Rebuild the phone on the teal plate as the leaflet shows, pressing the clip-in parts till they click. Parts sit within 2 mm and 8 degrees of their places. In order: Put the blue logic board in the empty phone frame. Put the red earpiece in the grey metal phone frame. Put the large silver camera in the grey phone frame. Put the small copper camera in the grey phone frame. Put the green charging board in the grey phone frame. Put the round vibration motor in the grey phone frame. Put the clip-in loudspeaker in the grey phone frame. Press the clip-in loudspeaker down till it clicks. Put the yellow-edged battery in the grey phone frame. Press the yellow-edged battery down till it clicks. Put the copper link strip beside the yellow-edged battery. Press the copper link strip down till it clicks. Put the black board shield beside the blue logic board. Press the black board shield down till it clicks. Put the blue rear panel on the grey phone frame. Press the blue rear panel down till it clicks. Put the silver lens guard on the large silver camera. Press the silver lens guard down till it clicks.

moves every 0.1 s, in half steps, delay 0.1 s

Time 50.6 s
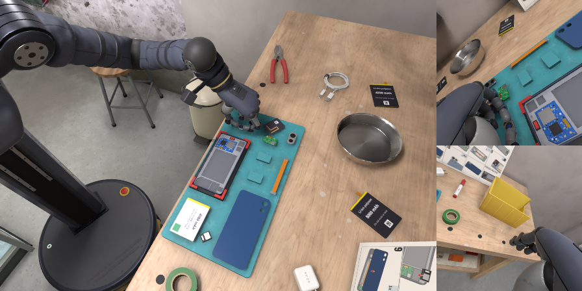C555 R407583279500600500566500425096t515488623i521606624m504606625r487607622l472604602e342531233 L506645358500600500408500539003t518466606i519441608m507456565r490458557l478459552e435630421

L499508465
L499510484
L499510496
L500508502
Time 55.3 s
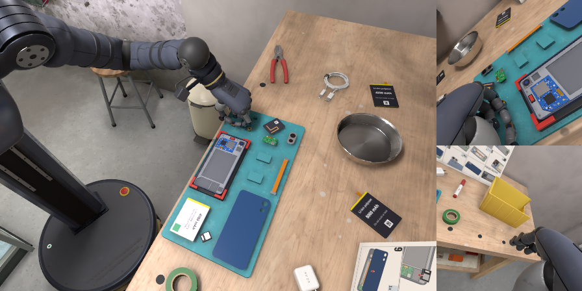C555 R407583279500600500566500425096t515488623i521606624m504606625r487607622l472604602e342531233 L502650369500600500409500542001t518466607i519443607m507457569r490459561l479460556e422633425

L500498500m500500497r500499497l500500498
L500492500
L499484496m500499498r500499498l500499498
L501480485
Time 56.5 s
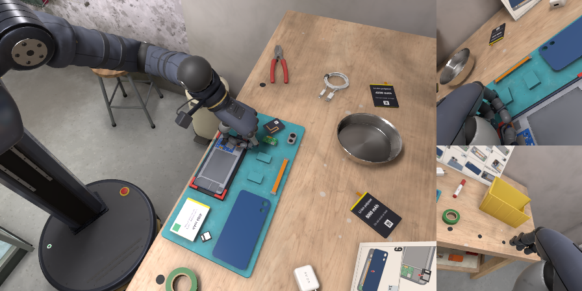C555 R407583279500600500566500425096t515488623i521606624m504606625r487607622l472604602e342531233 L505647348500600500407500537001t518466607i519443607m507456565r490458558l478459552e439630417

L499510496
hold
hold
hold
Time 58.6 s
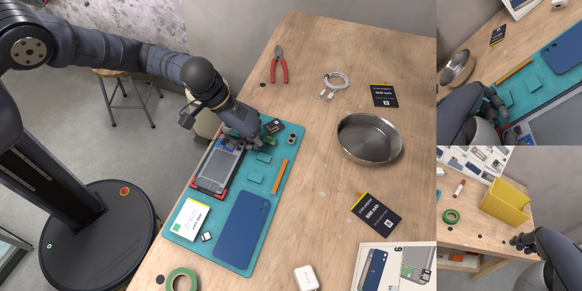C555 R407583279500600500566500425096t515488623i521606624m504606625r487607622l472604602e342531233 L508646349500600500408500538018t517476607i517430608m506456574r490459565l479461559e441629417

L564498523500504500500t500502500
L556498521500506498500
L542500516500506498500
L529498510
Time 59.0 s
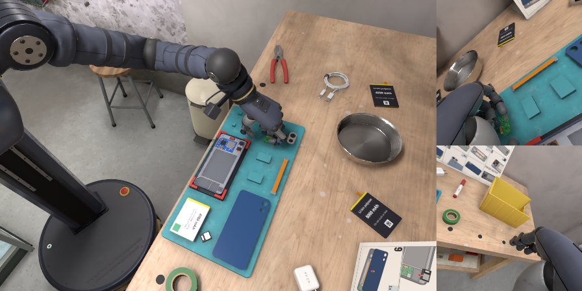C555 R408583279500600500566500425096t515488623i521606624m504606625r487607622l472604602e342531233 L521645354500600500409500542022t517479607i517427608m506456574r490460566l479461560e446625416

L518498506
L507500503
hold
hold
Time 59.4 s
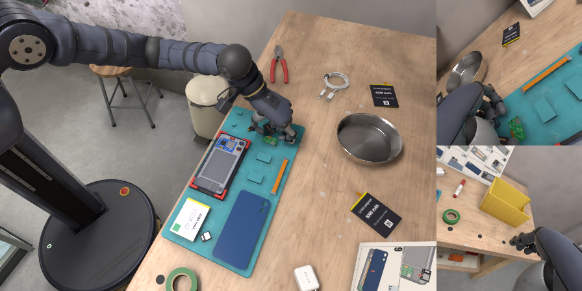C555 R407583279500600500566500425096t515488623i521606624m504606625r487607622l472604602e342531233 L525645355500600500409500542022t517479607i517427608m506456574r490460566l479461560e447624416

hold
L500510500
L500520500
L498522500
L498516500
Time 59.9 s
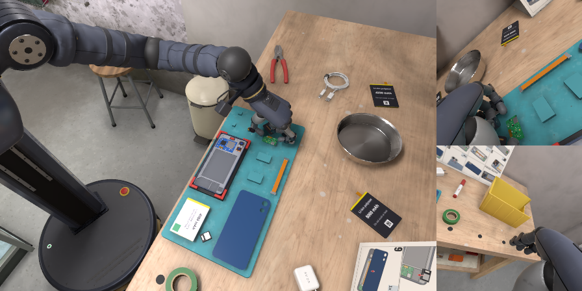C555 R407583279500600500566500425096t515488623i521606624m504606625r487607622l472604602e342531233 L525648355500600500409500542022t517479607i517427608m506456574r490460566l479461560e445626416

L500510500
L500506500
L500504500
hold
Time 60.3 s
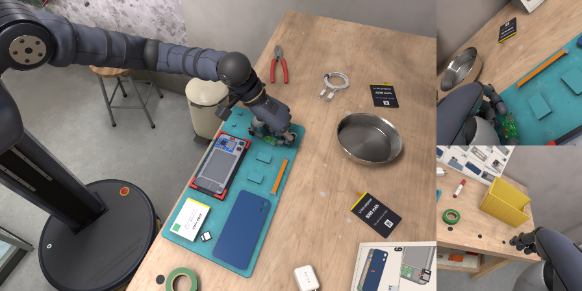C555 R407583279500600500566500425096t515488623i521606624m504606625r487607622l472604602e342531233 L524650355500600500409500542022t517479607i517427608m506456574r490460566l479461560e445626416

hold
Lt500495500i500504500
Li500505500
Li501505500
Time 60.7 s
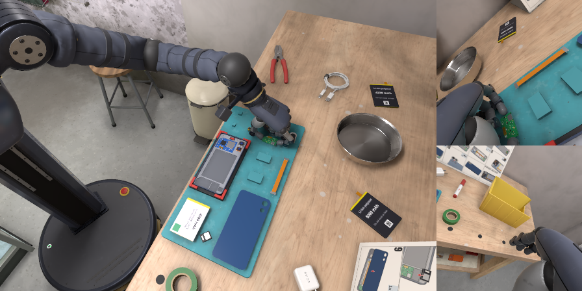C555 R407583279500600500566500425096t515488623i521606624m504606625r487607622l472604602e342531233 L525650355500600500409500542018t517476607i517429608m506456574r490460566l479461560e445626416

Lt500501499i500501499
Lt500498498i500503498m500500498r500500498l500500498
Lm500500497r500500497
Lt501496499i501503499m500500497l501500497
Li501504499m500500497r500500497
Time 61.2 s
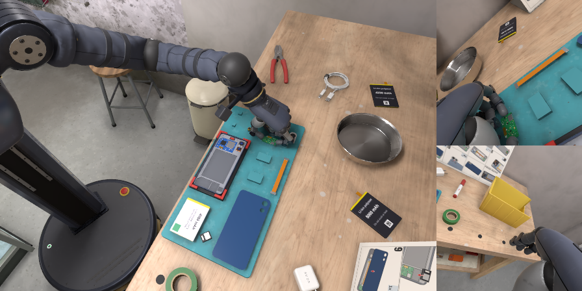C555 R407583279500600500566500425096t515488623i521606624m504606625r487607622l472604602e342531233 L525650355501600500409500542018t517477606i517430607m506456572r491460564l479461558e445626416

Lm500500497r500500497l501500497
Lt500496499m500500497
Li500504499m500500497r500500497l500500498
hold
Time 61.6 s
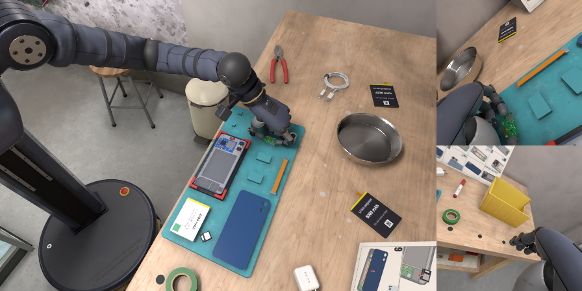C555 R407583279500600500566500425096t515488623i521606624m504606625r487607622l472604602e342531233 L525650355501600500409500542018t517477606i517430607m506456568r491460561l479461555e445626416

L500492500m500500497r499499498l500499498
L498484498
L483478489
L466476477m500499499r500498499l500499499
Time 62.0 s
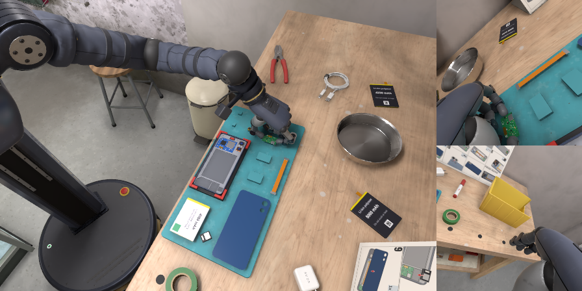C555 R408583279500600500566500425096t515488623i521606624m504606625r487607622l472604602e342531233 L524648355500600500409500542018t517477606i517430608m506456565r490460558l479460553e445626416

L445484461
L425494446
L416498440
L413500439
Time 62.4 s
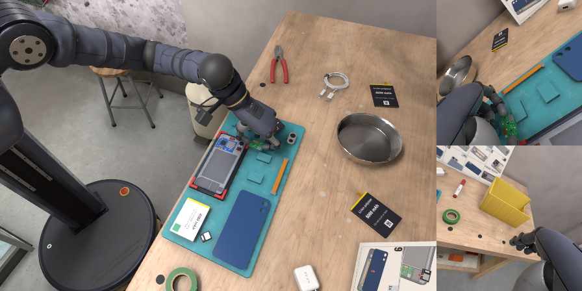C555 R407583279500600500566500425096t515488623i521606624m504606625r487607622l472604602e342531233 L510645345501600500409501542019t517477606i517430608m506455564r490458557l479459552e443629415

L413500437
L413500439
L423500445
L435502455498500502500
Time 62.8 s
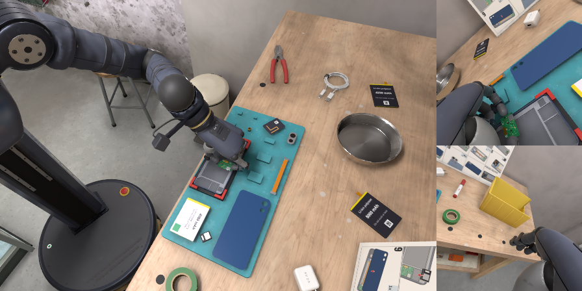C555 R407583279500600500566500425096t515488623i521606624m504606625r487607622l472604602e342531233 L491645332501600500409501542019t517477606i517430608m506455564r490458557l479459552e443633409

L454506467e502510481
L471510480
L486512491
L495512497
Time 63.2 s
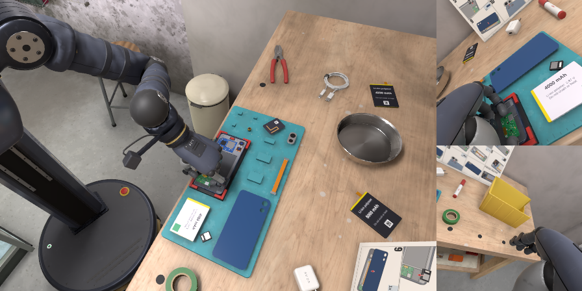C555 R407583279500600500566500425096t515488623i521606624m504606625r487607622l472604602e342531233 L482647325500600500409500542019t517477606i517430608m506455564r490458557l479459552e443635406

L500508500
hold
hold
hold
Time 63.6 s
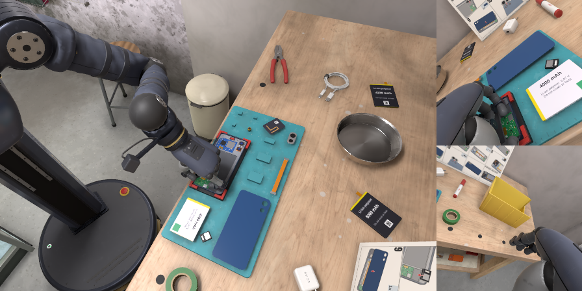C555 R407583279500600500566500425096t515488623i521606624m504606625r487607622l472604602e342531233 L482648325500600500409500542019t517477606i517430608m506455564r490458557l479459552e442635406

L500500502500498500500t500497499i501503499
Lt500499500i500501500
Lt500501500i500499500
Lt500502500i500498500
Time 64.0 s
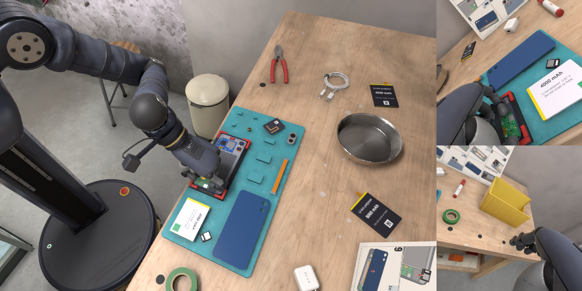C555 R407583279500600500566500425096t515488623i521606624m504606625r487607622l472604602e342531233 L482648325500600500409500541019t517477606i517430608m506455564r490458557l479459552e442635406

Li500498500
hold
hold
L500490500
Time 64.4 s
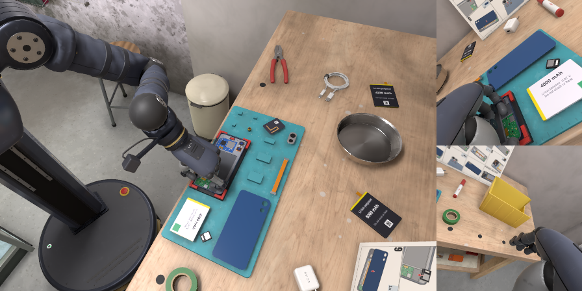C555 R407583279500600500566500425096t515488623i521606624m504606625r487607622l472604602e342531233 L482648325500600500409500541022t517478606i517428608m506455564r490458557l479459552e442635406

L503484505t500496500i500504500m500501510r500502509l500502508
L514486517t500488500i501511500
L526490535t500498499i500502499m500500507r500501506l500501505
L540496555t500501500i500502500m500500502r500500502l500500501
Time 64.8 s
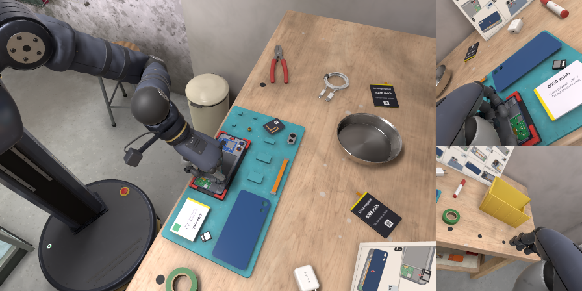C555 R407583279500600500566500425096t515488623i521606624m504606625r487607622l472604602e342531233 L485645329500600500409500541010t517471606i518435608m506456574r490460566l478461559e443633409

L554498572t501496500i501504500
L562500581t500502500i501504500
L562500581t500499500
L562500581t500497500i500502500
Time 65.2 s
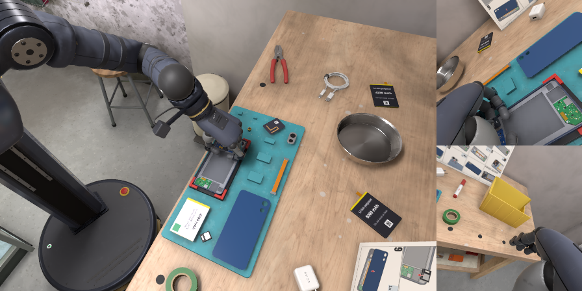C555 R407583279500600500566500425096t515488623i521606624m504606625r487607622l472604602e342531233 L498645346500600499409500542011t517473606i518437607m506457574r490460566l478461559e437630419

L560500581t501496500
L551500569t501496500
L540500553t500500499i500502499
L528498537502502500500t500497498i500504498m500500498r500500497l501500498
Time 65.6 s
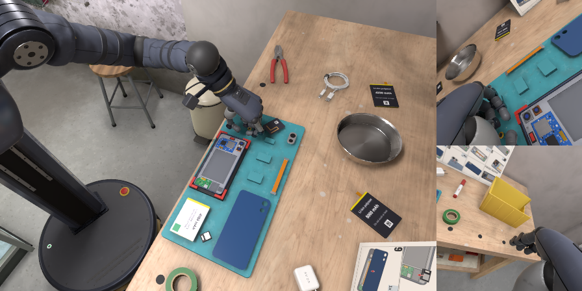C555 R407583279500600500566500425096t515488623i521606624m504606625r487607622l472604602e342531233 L510645361500600499409500542006t518468606i518439608m506457574r490460566l478461559e434628423

L518498525t500501500i500501500m500500501r499500500l501500500
L508500510t500498500i500502500m500500499r500500499
Lt500499501i500499501m500500501r500500502
Lr500500501l500500501
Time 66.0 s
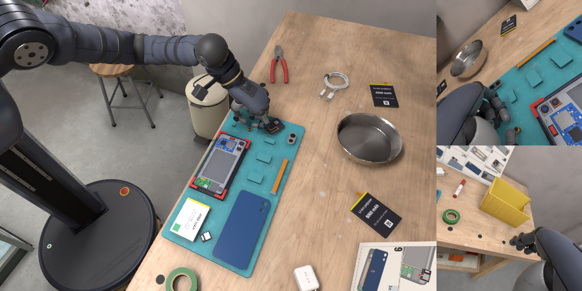C555 R407583279500600500566500425096t515488623i521606624m504606625r487607622l472604602e342531233 L512645365500600500409500542003t518467606i518441607m506457573r490460565l479461559e435627424

L500498500
L500500500
L500510500
L500520498
L500520498
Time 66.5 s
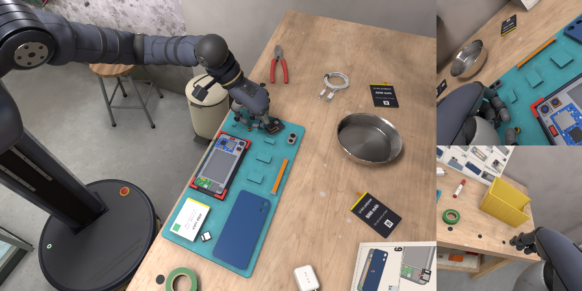C555 R407583279500600500566500425096t515488623i521606624m504606625r487607622l472604602e342531233 L512647365500600500409500542003t518466606i518440608m506457574r490460566l479461560e434628424

L498516500
L498510500
L500506500
L500504500
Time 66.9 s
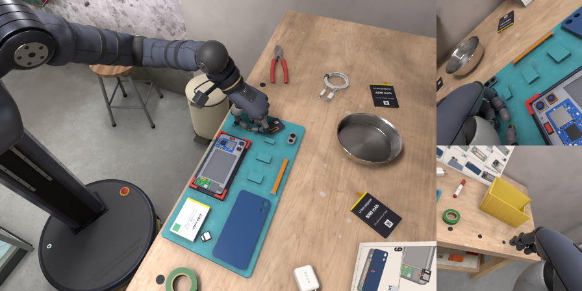C555 R407583279500600500566500425096t515488623i521606624m504606625r487607622l472604602e342531233 L512650364500600500409500542003t518466606i518440608m506457574r490460566l479461560e433629424

hold
hold
Lt500497500i500504500
Lt499496500i500505500
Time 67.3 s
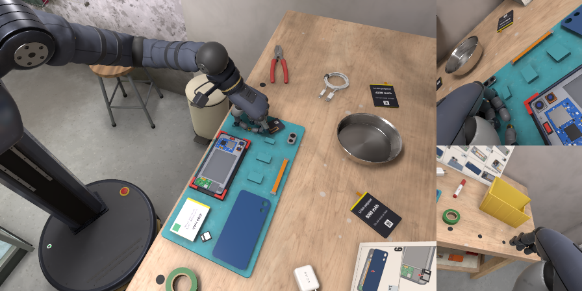C555 R407583279500600500566500425096t515488623i521606624m504606625r487607622l472604602e342531233 L512650364500600500409500542002t518466606i518440608m506457574r490460566l479461560e433629424

Lt500496500
Li501505500
Lt500501499i500502499
Lt501499498i501504497m500500498r500500497l500500498
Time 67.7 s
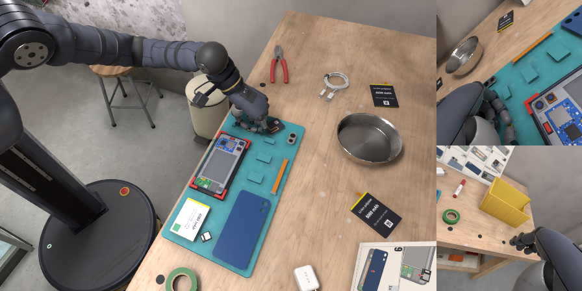C555 R407583279500600500566500425096t515488623i521606624m504606625r487607622l472604602e342531233 L512650364500600500409500542000t517464607i519444609m506457574r490460566l479461560e433629424

Lt501498497m500500497l501500497
Lt501495498i501504498m500500497r500500497
Lt500495498m500500497r500500497l501499497
Lm500500497r500500497
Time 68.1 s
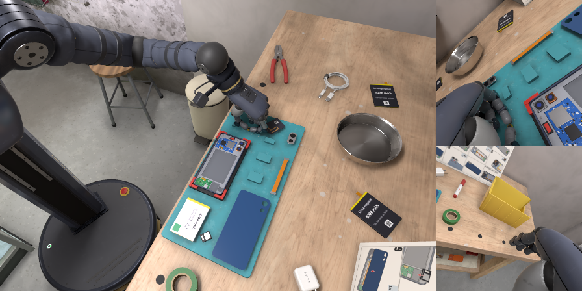C555 R407583279500600500566500425096t515488623i521606624m504606625r487607622l472604602e342531233 L512650364500600500409500542000t518465606i519444608m506457570r490460563l479461556e433629424

Lm500500497r500500497l500500498
L500498500m500500497r500500497l500500498
L500492500
L499484496m500499498r500499498l500499498
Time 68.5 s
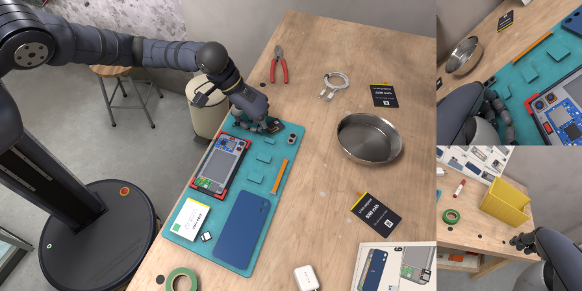C555 R407583279500600500566500425096t515488623i521606624m504606625r487607622l472604602e342531233 L512649365500600500409500542000t518465606i519444608m506457567r490460559l479460554e433628424

L492478483
L485478466
L475486442m500499499r500498499l500499500
L465494422
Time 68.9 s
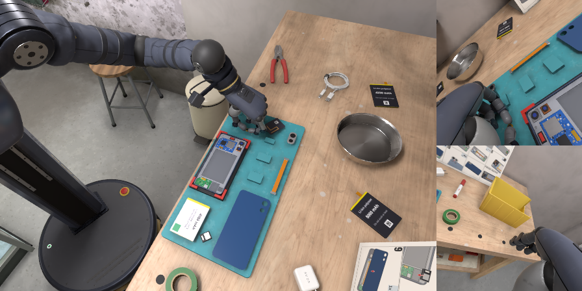C555 R407583279500600500566500425096t515488623i521606624m504606625r487607622l472604602e342531233 L509645357500600500409500542000t518465606i519444608m506456565r490459558l478459552e437628422

L460498410
L460500406
L460500406
L460498408
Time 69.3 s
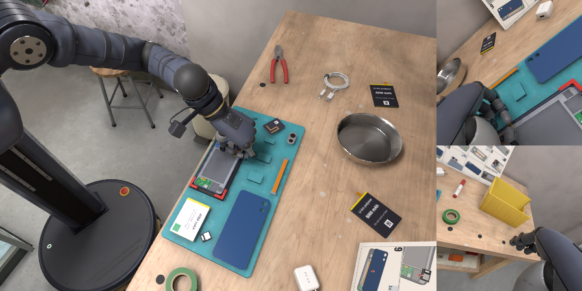C555 R407583279500600500566500425096t515488623i521606624m504606625r487607622l472604602e342531233 L500645337500600500409500542000t518465606i519444608m506455565r490458557l478459552e445628413

L464500418
L469502433
L478506454
L486508472
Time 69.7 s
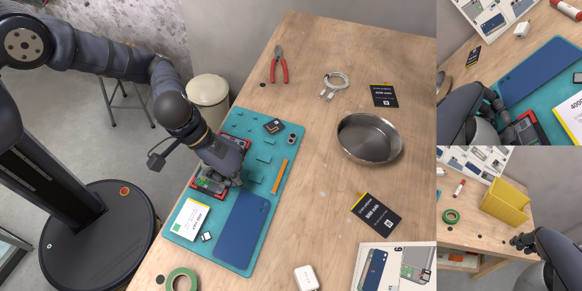C555 R407583279500600500566500425096t515488623i521606624m504606625r487607622l472604602e342531233 L494646322500600500409500542000t518465606i519444608m506455565r490458557l478459552e450631402

L493510487
L499510496
L500508502
hold
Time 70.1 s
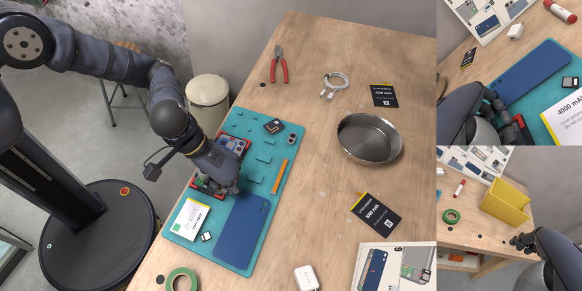C555 R407583279500600500566500425096t515488623i521606624m504606625r487607622l472604602e342531233 L493648320500600500409500542000t518465606i519444608m506455565r490458557l478459552e449632401

hold
hold
Lt500498499i500502499
Lt500499500i500501500
Lt500502500i500498500
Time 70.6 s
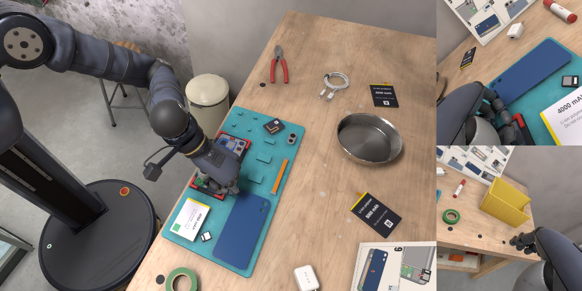C555 R407583279500600500566500425096t515488623i521606624m504606625r487607622l472604602e342531233 L493648320500600500409500542000t518465606i519444608m506455565r490458557l478459552e449633401

Lt500503501i500497500
Lt500503500
Lt500501500i500498500
hold
Lt500499500
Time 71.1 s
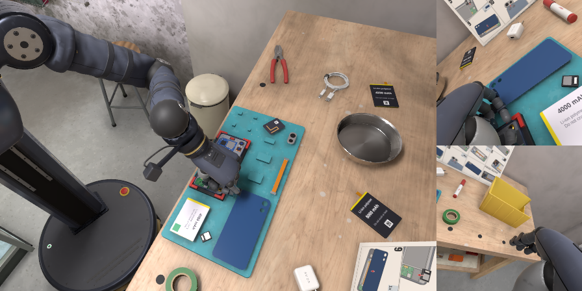C555 R407583279500600500566500425096t515488623i521606624m504606625r487607622l472604602e342531233 L493648320500600500409500542003t518467606i519441608m506455565r490458557l478459552e449633402

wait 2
L500492500
L500486500t500503500i499495500m500500501r500500501l500500501
L503480503t500506500i499492500m500501505r500502503l500501504
L504480509m500500506r500503504l500501503
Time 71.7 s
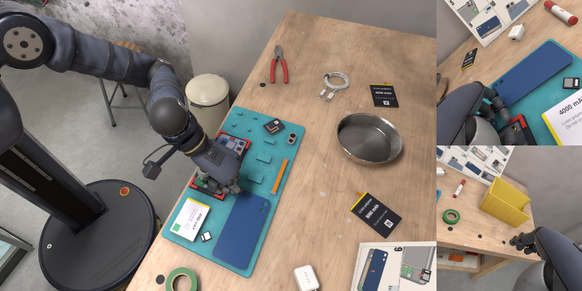C555 R407583279500600500566500425096t515488623i521606624m504606625r487607622l472604602e342531233 L493645321500600500409500542008t518469606i518437608m506455566r490458559l478459554e450632401

L505488513i499497500m500500506r500502504l500500503
L505496515m500501505r500501503l500500502
L504498511
Lr500500502l500500501
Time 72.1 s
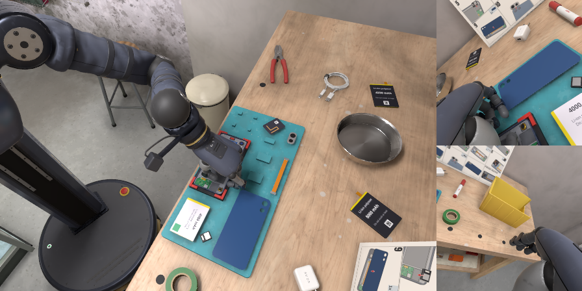C555 R407583279500600500566500425096t515488623i521606624m504606625r487607622l472604602e342531233 L494643323500600500409500542012t518472606i517434608m506457573r490461563l478460557e450630403

Lr500499503l501501502
hold
L502500498l501501502
L504502489
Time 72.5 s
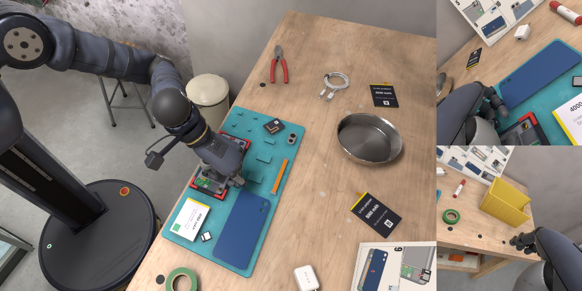C555 R407583279500600500566500425096t515488623i521606624m504606625r487607622l472604602e342531233 L494643323500600500409500542012t518472606i517434608m506457574r490460566l479461559e450630403

L506504482
L508508478
L506512480
L503516487
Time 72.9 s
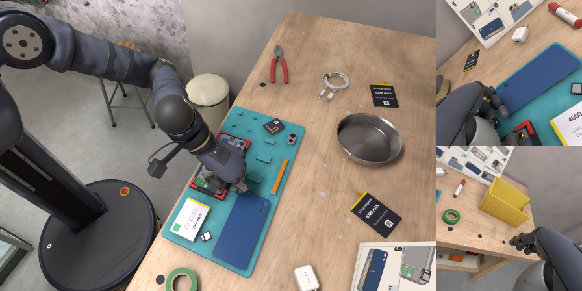C555 R407583279500600500566500425096t515488623i521606624m504606625r487607622l472604602e342531233 L496645319500600500409500542012t518472606i517434608m506457574r490460566l479461560e451631399

L501514494
L500508498
hold
hold
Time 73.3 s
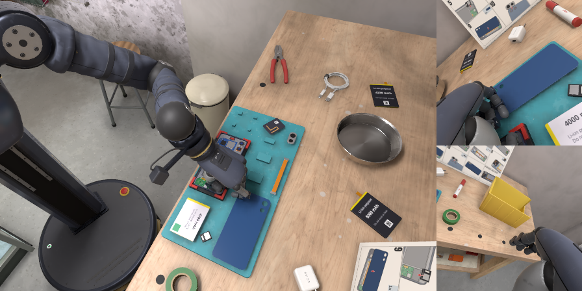C555 R407583279500600500566500425096t515488623i521606624m504606625r487607622l472604602e342531233 L496647318500600500409500542012t518472606i517434608m506457574r490460566l479461560e451632399

L500504500
L500508500
L500508502
hold
L500500502
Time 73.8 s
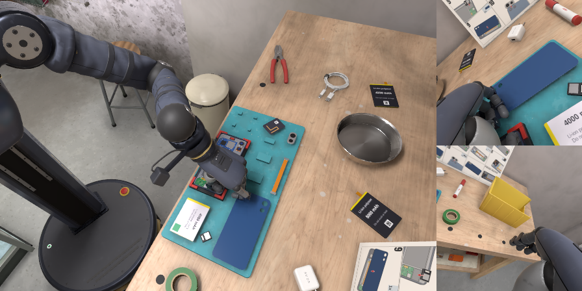C555 R407583279500600500566500425096t515488623i521606624m504606625r487607622l472604602e342531233 L496649318500600500409500542012t518472606i517434608m506457574r490460566l479461560e450632399

L500500502
L501500504t499500500
L503500503
hold
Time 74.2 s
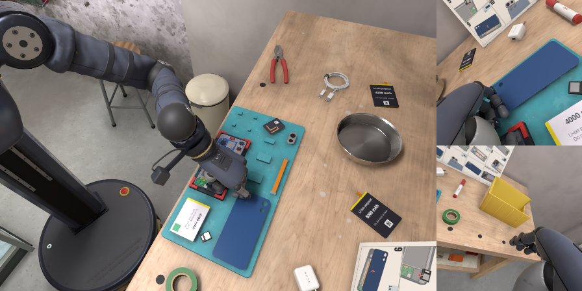C555 R407583279500600500566500425096t515488623i521606624m504606625r487607622l472604602e342531233 L496649319500600500409500542012t517472606i517434608m506457574r490460566l479461560e450632400

L500498500
L500494500
L500488500
L501484504
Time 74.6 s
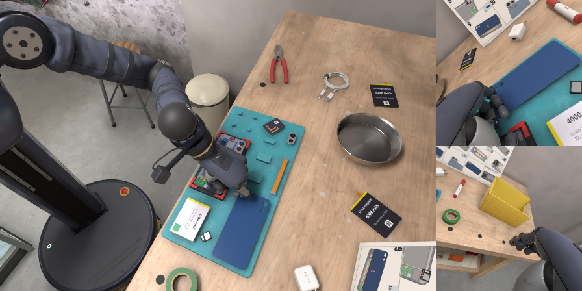C555 R407583279500600500566500425096t515488623i521606624m504606625r487607622l472604602e342531233 L497648319500600500409500542012t517472606i517434608m506457574r490460566l479461560e451632400

L502482508
L504484511
L507488513
hold
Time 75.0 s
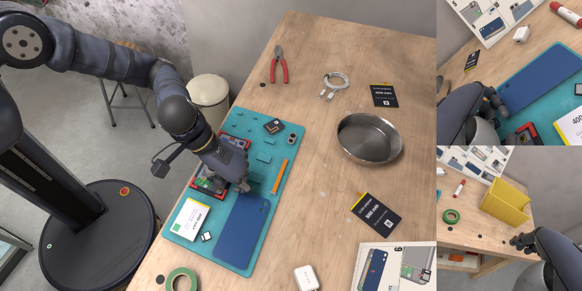C555 R407583279500600500566500425096t515488623i521606624m504606625r487607622l472604602e342531233 L497644321500600500409500542012t517472606i517434608m506457574r490460566l479461560e451630401

L500498502
hold
hold
L493500487500486500500t500501500
L486500472500468500500
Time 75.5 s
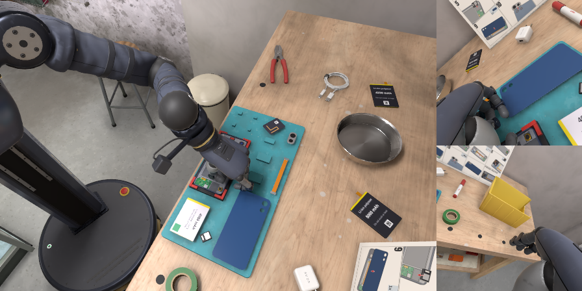C555 R407583279500600500566500425096t515488623i521606624m504606625r487607622l472604602e342531233 L498644322500600500409500541012t517472606i517434608m506457574r490460566l479461560e452631399

L477502452500450500500
L473502438500440500500
L477502448500450500500
L481500461500470500500e517494445
